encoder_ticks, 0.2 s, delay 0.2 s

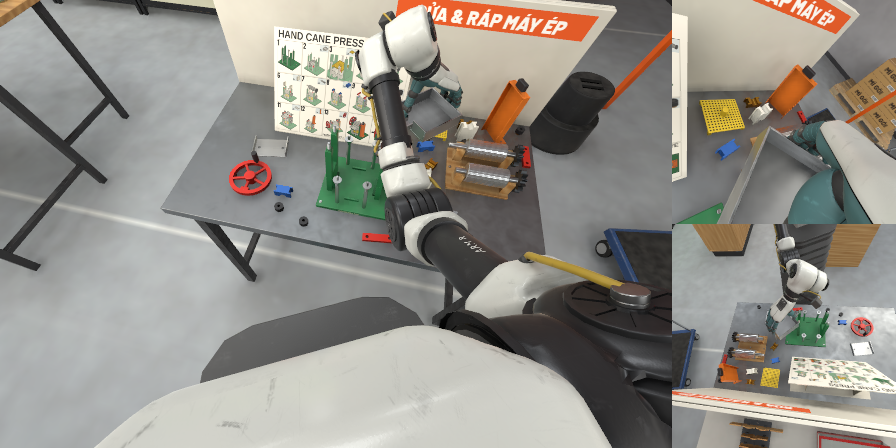R joints 42 5 77 -33 -103 63, 560 -370 254, 4 0 -100, 21 -98 1, 96, tips 15 -14 122, 21 108 123, 4 108 124, -13 109 120, -28 102 103. Torso joints 431. Base. Camera 56 -20 716, 47 -12 -88, -25 -97 0
2527,2105,2919,1676,875,2768,96,15,-14,122,21,108,123,4,108,124,-13,109,120,-28,102,103,431,0,0,2048

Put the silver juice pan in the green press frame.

2529,2106,2918,1677,874,2767,92,14,34,124,20,81,128,4,92,126,-11,101,122,-28,102,103,431,-47,-75,2179
